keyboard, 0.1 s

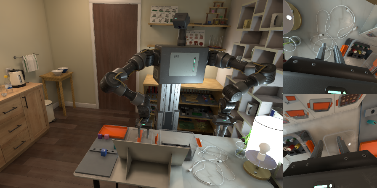R 36 681 975, 0 100 0, -99 0 14, 46. L 522 605 906, -3 100 -9, -100 -3 5, 26. Base. Camera 838, 1 36 93, 100 -3 0

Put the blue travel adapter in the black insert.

R> a24 f3 s3
